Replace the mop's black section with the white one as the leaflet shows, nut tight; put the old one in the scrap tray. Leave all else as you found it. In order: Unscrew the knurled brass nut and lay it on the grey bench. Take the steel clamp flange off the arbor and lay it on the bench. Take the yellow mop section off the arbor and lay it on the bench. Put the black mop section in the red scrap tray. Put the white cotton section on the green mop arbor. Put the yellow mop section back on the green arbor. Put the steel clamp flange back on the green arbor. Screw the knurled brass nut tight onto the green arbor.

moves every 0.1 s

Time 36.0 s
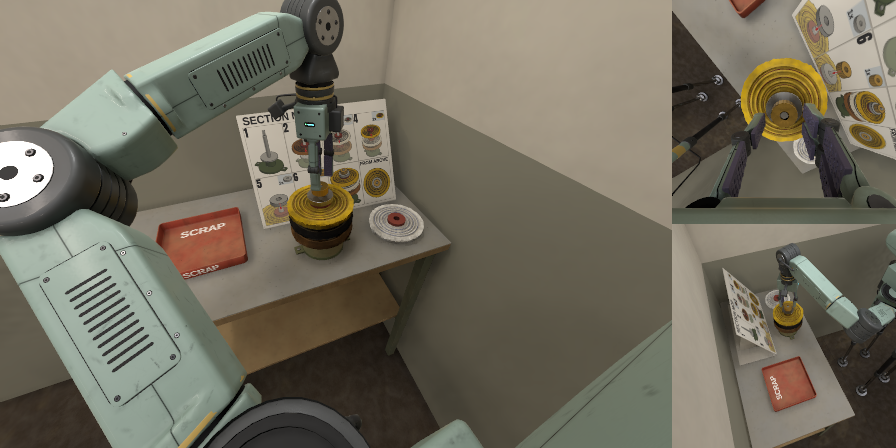C542 R489569367500600500522500598048e431534303

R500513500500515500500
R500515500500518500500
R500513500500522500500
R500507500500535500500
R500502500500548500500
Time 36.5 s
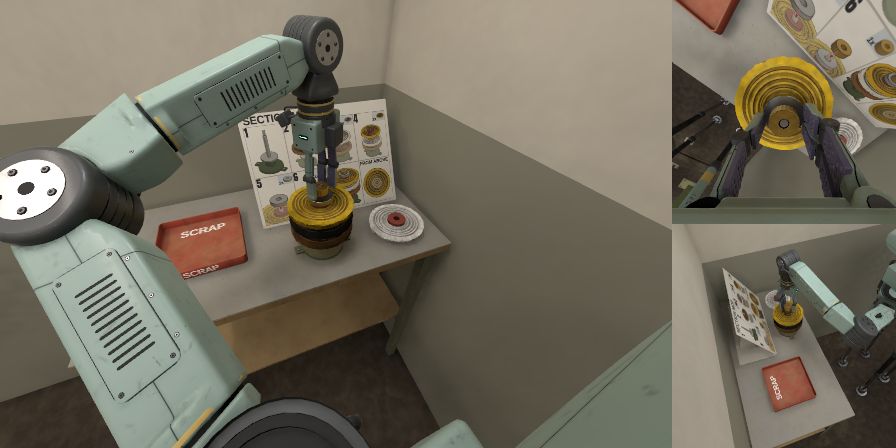C542 R489575367500600500557500582048e429540305

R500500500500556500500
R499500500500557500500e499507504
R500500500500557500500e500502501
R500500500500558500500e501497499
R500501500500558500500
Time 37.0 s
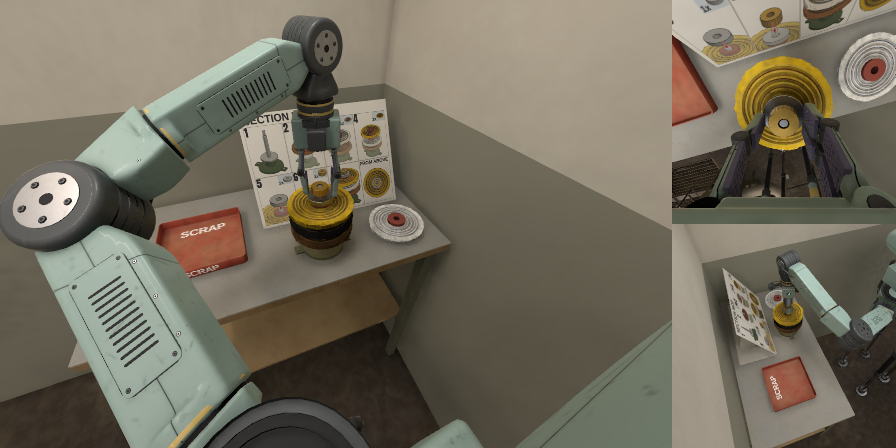C542 R489575367500600500600500494048e428544307

R500500501500558500500e500499500
R500500500500558500500
R500499500500554500500e501494498
R500501500500536500500
Re501493497
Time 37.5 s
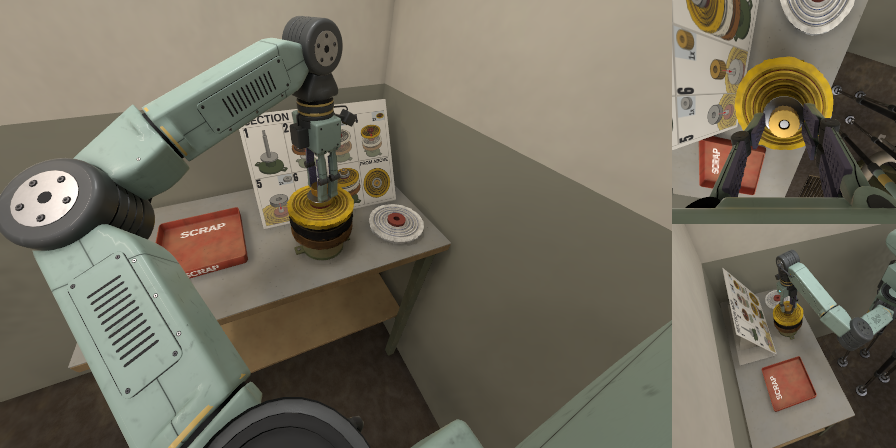C542 R489575367500600500556500417048e429544307

hold
hold
R500500500500497500480
R500499500500492500500
R500499500500474500500
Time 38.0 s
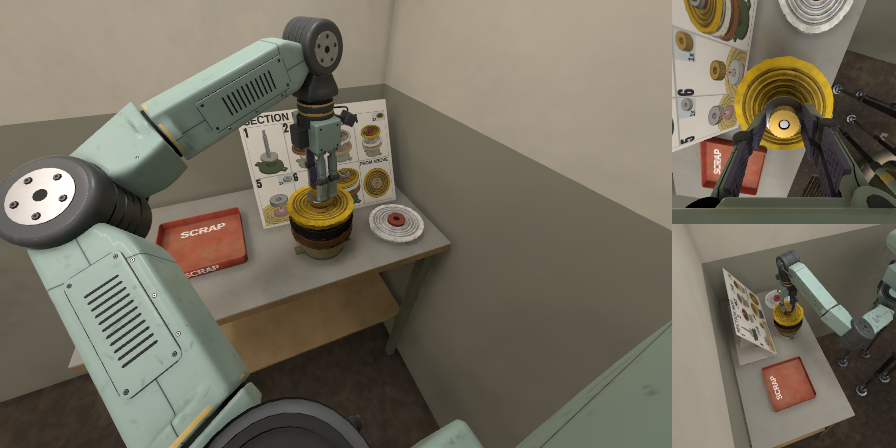C542 R489575367500600500557500418045e429543306

R500499500500455500500
R500500500500444500500
R500499500500441500500e503483490
R501499499501440500500e501493495
R501499501501441500500e500501501
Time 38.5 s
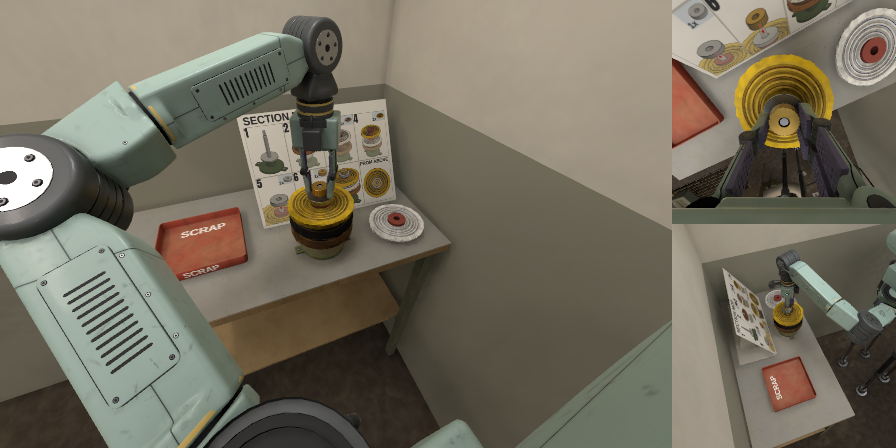C542 R489575366500600499600500497035e430536303

R500499503501441500490e500499500
R500499502500440500490e501498500
R501499500501440500500e501497499
R500498501501440500500e499502501
R499498501500441500500e500498498
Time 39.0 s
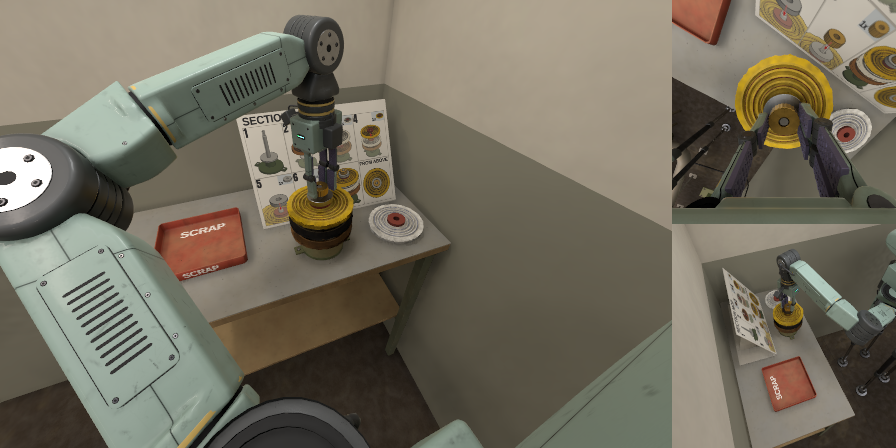C542 R489575367500600500562500578036e429536303

R500498501500440500500e501499500
R500498500501440500500e501495497
R498498500500444500500
R499498500499464500500
R499499499499484500500
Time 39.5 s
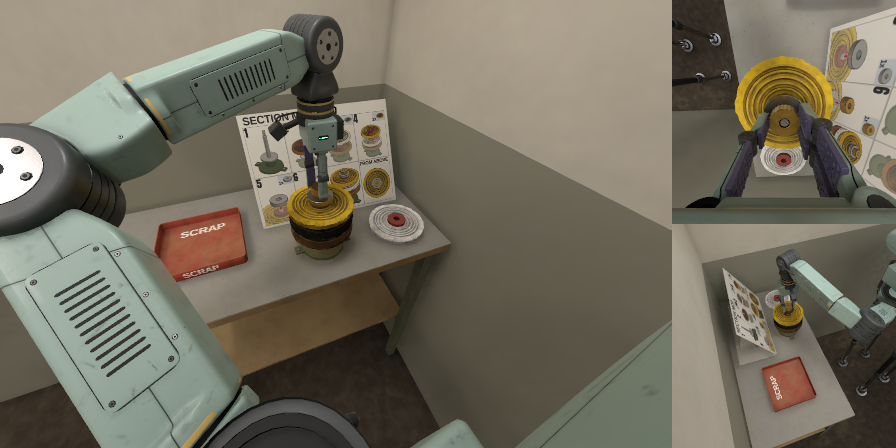C542 R489574367500600500466500594036e430532301

R500499500500496500500
hold
R500498500
R500497500
R500495500
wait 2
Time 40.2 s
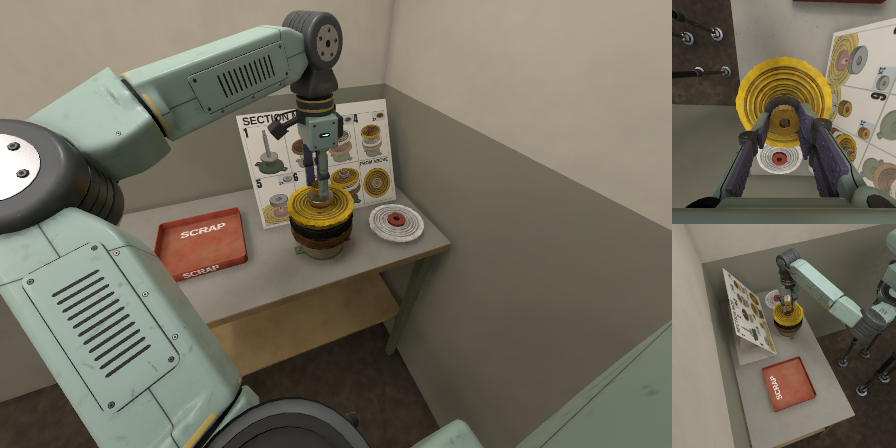C542 R489573367500600500463500593035e431532300

R500501500
R500505500500504500500
R500504500500523500500
R500501500500544500500
R500500500500555500500e496521512
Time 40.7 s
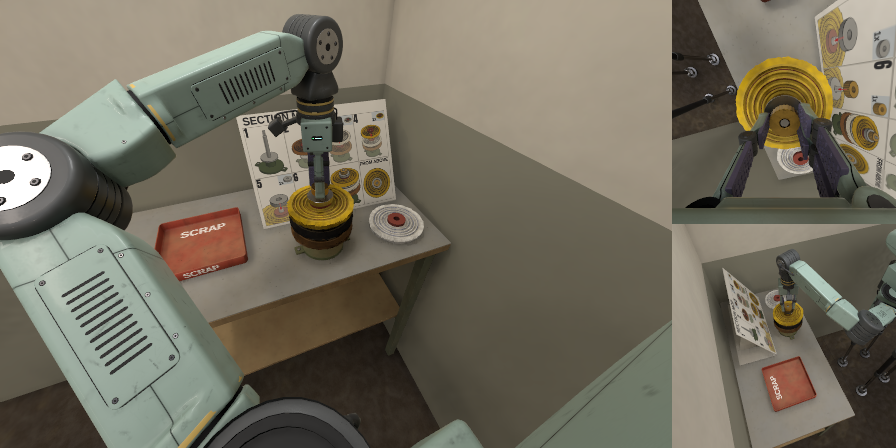C542 R489574367500600500494500600035e430535302

R500500500500557500500
R500500500500558500500
R500500501500558500500
R500500501500559500500e499509505
R500500501500558500500
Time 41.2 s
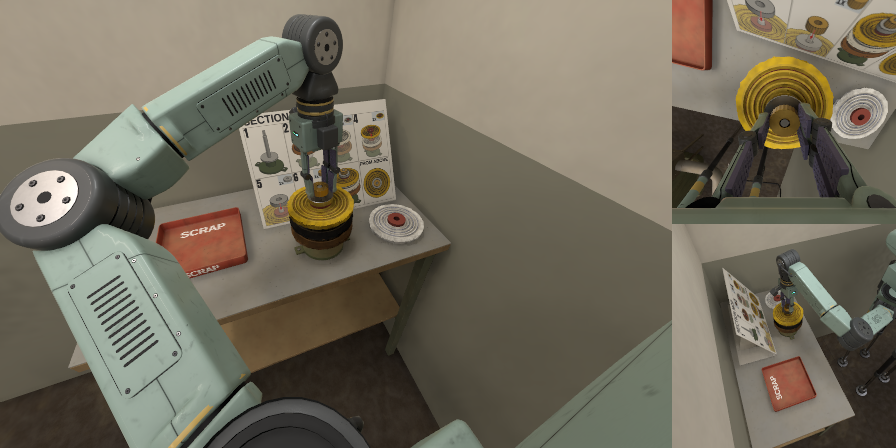C542 R489575367500600500588500548035e429544307

R501500501500558500500e500502501
R501500501500555500500e500499499
R501500500500536500500
hold
hold
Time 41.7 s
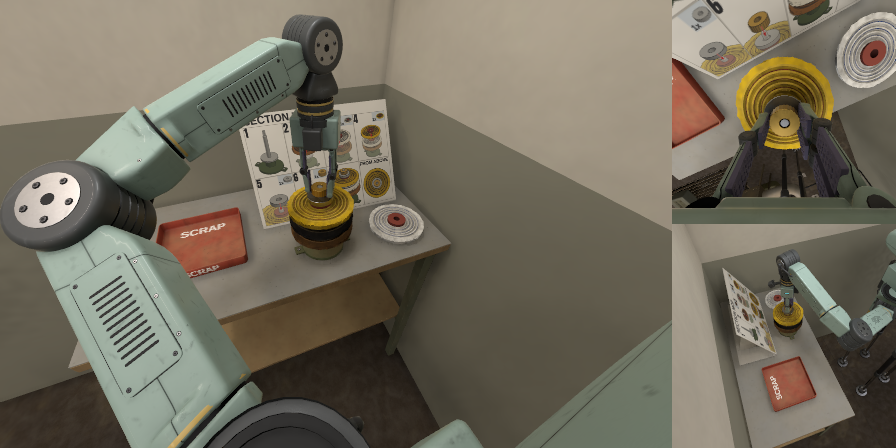C542 R489575367500600500599500488035e429545307

hold
R501500500500503500515
R501500500500508500508
R501500500500526500500e501496498
R500501500500545500500
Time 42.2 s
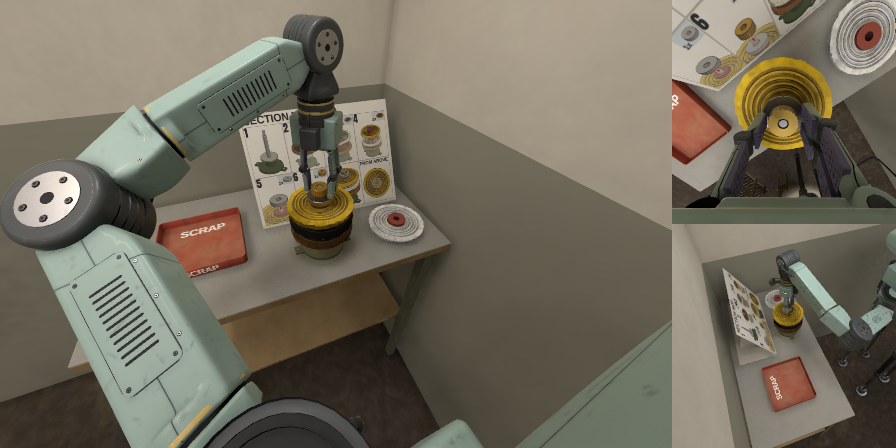C542 R489575367500600500596500471044e429544307

R499500500500555500500e500500500
R500501500500557500500e500499500
R500500500500557500500e500496498
R500501500500558500500e500500500
R500501500500557500500e500499500
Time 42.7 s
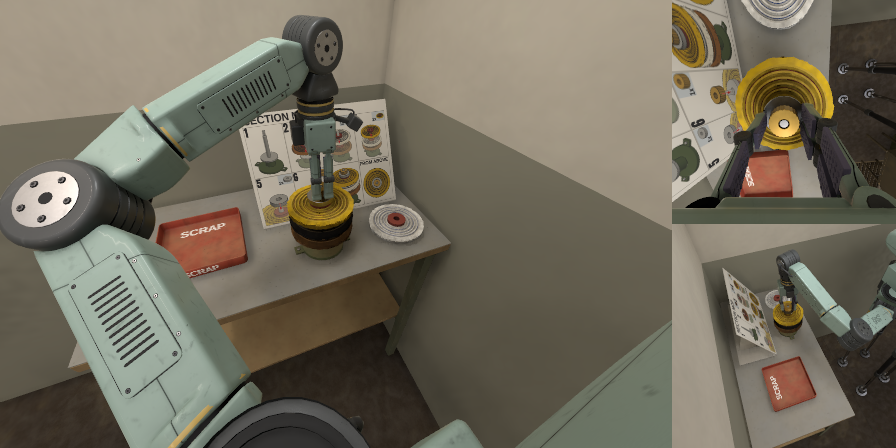C542 R489575367500600500515500401044e429544307

R500501500500557500500e500500500
R500500500500558500500e500503502
R500500500500557500500e500502501
R500500500500557500500e501500501
R500500500500558500500e501497499
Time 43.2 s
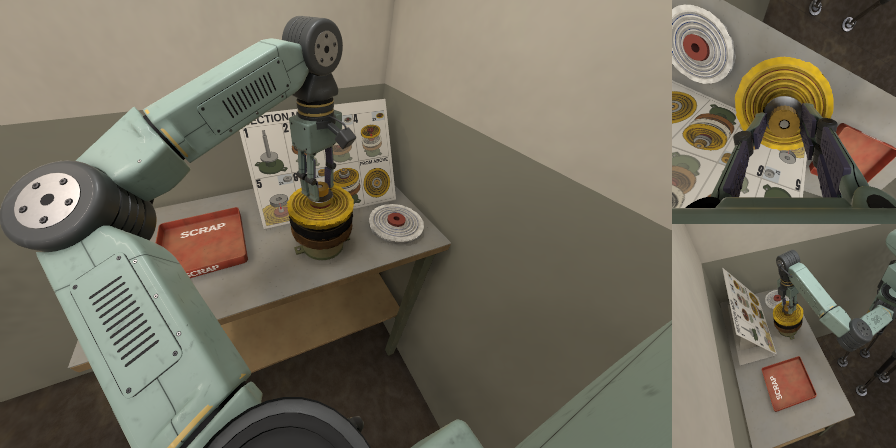C542 R489575367500600500423500436044e428545307

R501501500500559500500e500500500
R500501500500559500500e500498499
R500501500500558500500
R500500500500554501500
R501500500500534500500
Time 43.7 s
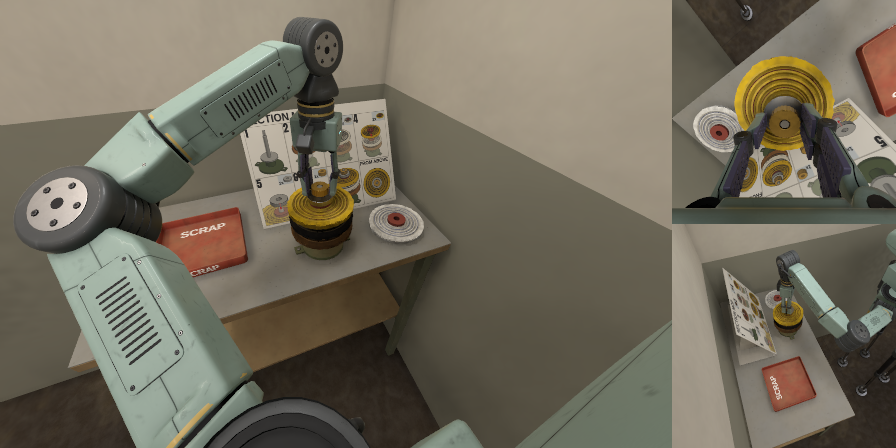C542 R489575367500600500403500523044e429547309

R500500500500514500500
hold
hold
R500500500500497500484
R500500500500491500500
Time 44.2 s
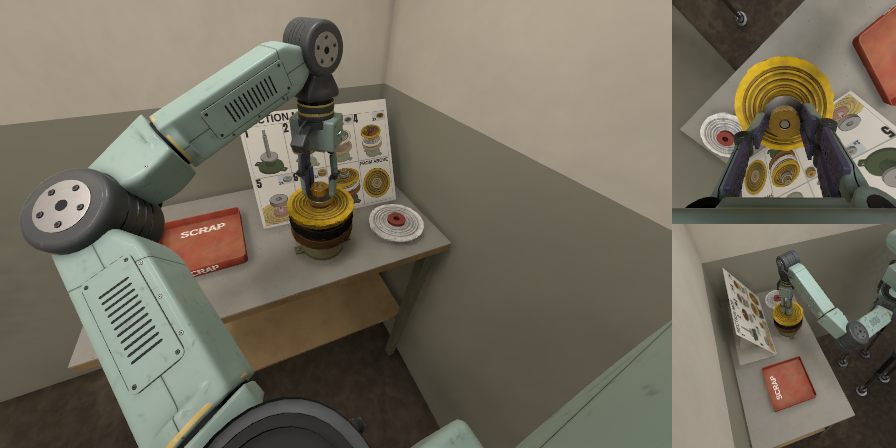C542 R489575367500600500405500532043e428548309

R500499500500473500500
R500499500500455500500
R500499500500445500500e501479489
R500499500500442500500
R500499500500443500500
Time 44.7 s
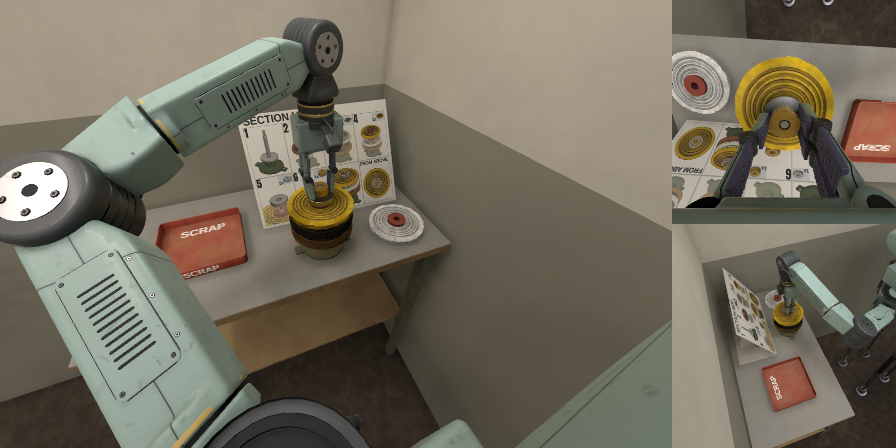C542 R489575367500600500413500450036e429541305

R500499500500441500500
R500498500500443500500e502492496
R500498500500442500500e501497499
R500498500500442500500e500500500
R500498500500441500500e501497499
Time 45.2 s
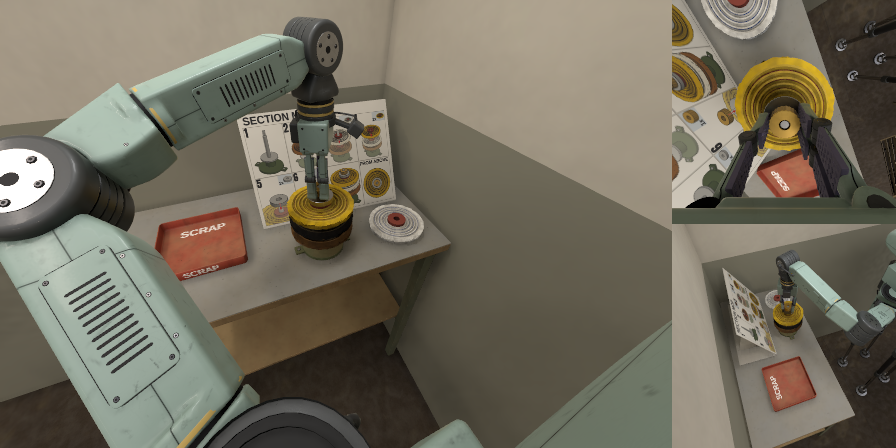C542 R489575367500600500499500400035e429536303

R500498500500443500500e501499500
R500497500500445500500e500501501
R500498500500456500500e500504503
R500499500500468500500
R500500499500484500500
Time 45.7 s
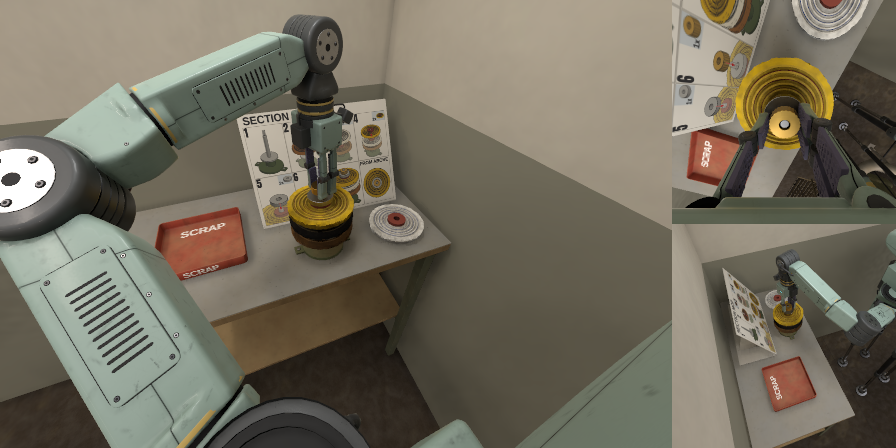C542 R489574367500600500570500428035e430536303

hold
hold
R500499500500477500500e500502501
R500499500500454500500e501499500
R500499500500444500500e500499500
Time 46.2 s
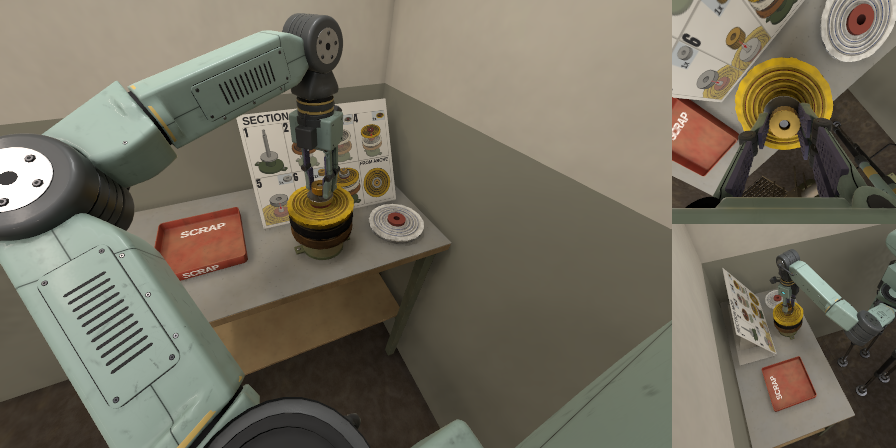C542 R489574367500600500593500464035e430536302

R500499500500443500500e500497499
R500499500500442500500e500502501
R500499499500442500500e501498499
R500499499500441500500e500500500
R500498500500441500500e500498499
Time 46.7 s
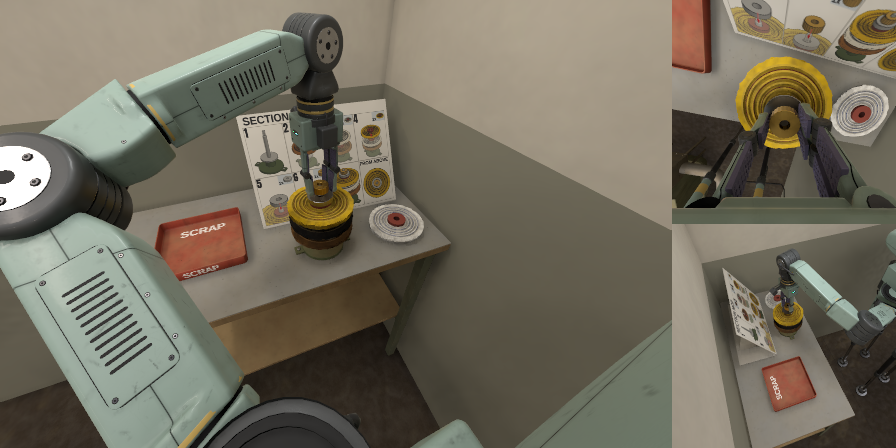C542 R489574367500600500578500562035e430535302

R500499500500443500500e500502501
R500499500500442500500e500503502
R501499500500442500500e500500500
R501499500500445500500
R500499500500456500500
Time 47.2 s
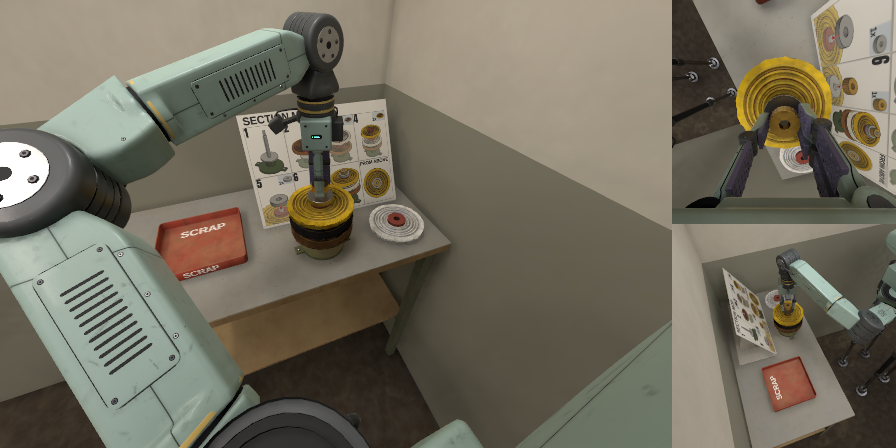C542 R489574367500600500498500600035e430534302

R500499500500469500500
R500499500500485500500
hold
hold
R500494500
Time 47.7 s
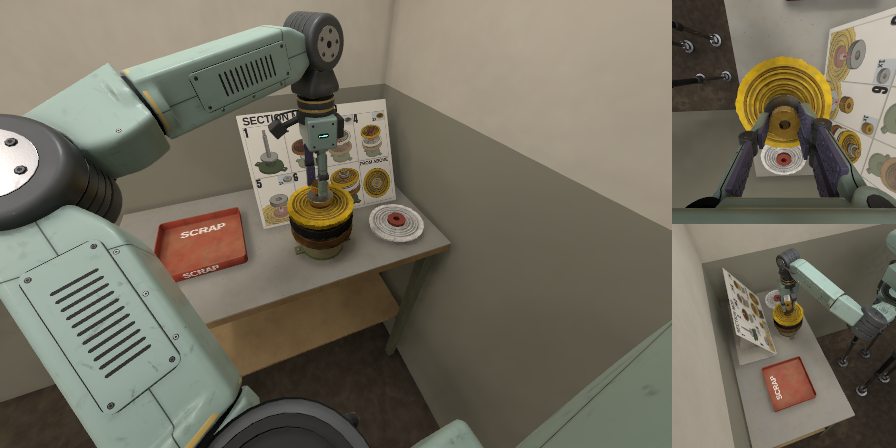C542 R489574367500600500469500595035e431531300

R500489500
R500488500
R500490500e501500501
R500494500
hold
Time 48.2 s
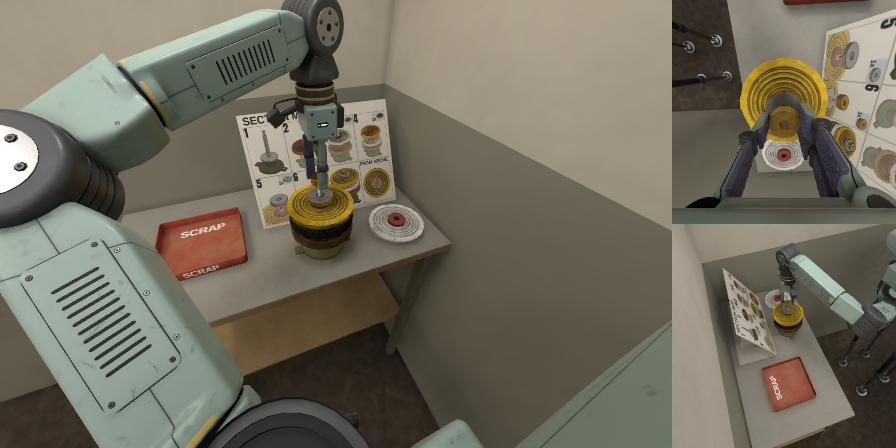C542 R489569367500600500470500595035e432530300

hold
R488498500
R474496500500502500500
R459497500500503499500
R450500500500504500500
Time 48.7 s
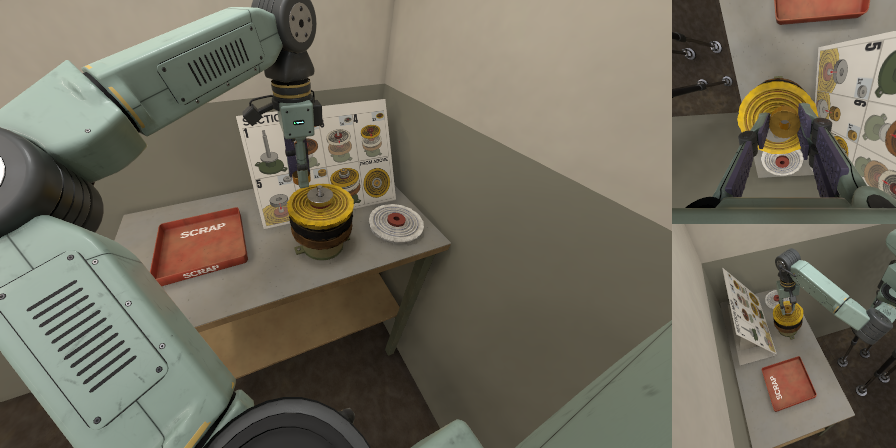C542 R477568367501600500472500596035e428531297

R446507500500504500500
R448516500500504501500
R458531500500504501500
R470543500500504501500e480526490
R480551500500504500500
